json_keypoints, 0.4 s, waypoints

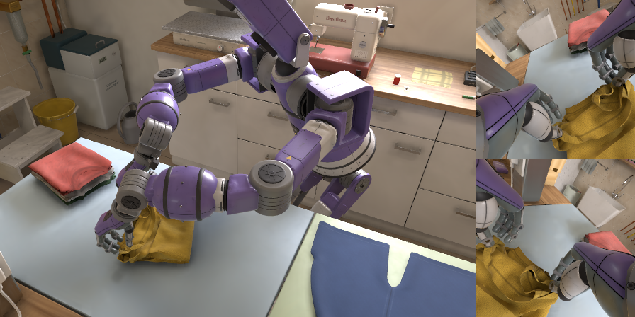R 581 37 65, -14 13 -98, 90 -40 -18, 0, tips 16 44 122, 19 59 125, 5 56 125, -13 51 121. L 651 161 63, -17 4 -98, -81 56 17, 14, tips 12 -37 125, 24 -65 123, 2 -67 125, -13 -66 123. Base. Camera 694 895 850, -35 -71 -61, -90 44 0
{"right": {"points": [597.6, 21.4, 183.0, 572.1, 41.0, 67.0, 590.0, 33.0, 63.4], "thumb": [16.3, 44.0, 121.9], "index": [18.9, 58.6, 125.5], "middle": [4.6, 56.0, 124.9], "ring": [-12.7, 51.5, 121.4]}, "left": {"points": [672.1, 155.7, 181.5, 637.5, 170.2, 66.3, 665.0, 151.2, 60.6], "thumb": [12.1, -37.1, 125.0], "index": [24.5, -65.0, 123.4], "middle": [1.8, -67.2, 125.3], "ring": [-13.2, -66.4, 122.8]}, "base": [0.0, 0.0, 0.000]}

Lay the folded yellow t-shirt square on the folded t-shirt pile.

{"right": {"points": [597.6, 21.3, 183.1, 572.2, 40.9, 67.0, 590.1, 32.8, 63.5], "thumb": [19.3, 71.5, 106.7], "index": [19.8, 35.7, 115.0], "middle": [4.4, 47.1, 120.4], "ring": [-12.7, 51.6, 121.4]}, "left": {"points": [669.8, 154.3, 181.7, 622.0, 178.4, 68.4, 680.9, 137.7, 58.0], "thumb": [12.1, -13.1, 126.0], "index": [23.1, -80.4, 123.6], "middle": [2.9, -80.2, 125.3], "ring": [-12.1, -79.0, 121.5]}, "base": [0.1, 0.3, -0.001]}
